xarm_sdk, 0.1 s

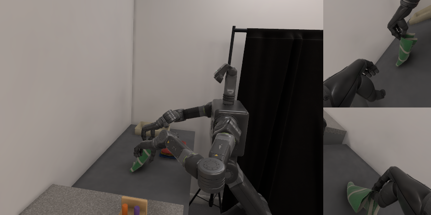R 472 -21 183, 24 4 -97, 95 17 24, 0, tips 15 26 123, 20 40 122, 6 41 122, -12 47 122, -28 49 110. L 414 213 193, 22 -13 -97, -84 48 -26, 52, tips 15 -13 124, 21 -81 125, 4 -81 125, -13 -81 122, -27 -83 109. Base. Camera 178 1270 760, 15 -96 -26, -98 -17 6
right.set_servo_cartesian([471.7, -21.2, 183.1, 166.0, 0.0, 100.3])
right.set_gripper_position(0)
right.move_thumb(15.2, 26.2, 123.4)
right.move_index(20.2, 39.6, 121.5)
right.move_middle(5.9, 40.8, 122.1)
right.move_ring(-12.2, 46.5, 121.9)
right.move_little(-27.9, 48.8, 109.5)
left.set_servo_cartesian([413.6, 213.1, 193.3, -165.1, 0.2, -120.1])
left.set_gripper_position(462)
left.move_thumb(14.9, -13.3, 124.4)
left.move_index(20.8, -80.6, 125.0)
left.move_middle(4.1, -80.6, 125.1)
left.move_ring(-12.5, -81.0, 121.8)
left.move_little(-27.4, -82.9, 109.2)
base.move(0.0, 0.0, 0.0)

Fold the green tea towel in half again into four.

right.set_servo_cartesian([487.0, -23.0, 204.1, 165.8, 0.1, 99.4])
right.move_thumb(18.2, 54.6, 112.5)
right.move_index(18.3, 28.4, 115.2)
right.move_middle(4.6, 37.2, 119.5)
right.move_little(-27.8, 48.8, 109.5)
left.set_servo_cartesian([413.6, 213.1, 192.8, -165.1, 0.2, -120.1])
left.move_thumb(14.9, -13.5, 124.7)
left.move_middle(4.1, -80.7, 125.0)
left.move_ring(-12.9, -80.7, 121.9)
left.move_little(-27.3, -82.4, 109.1)
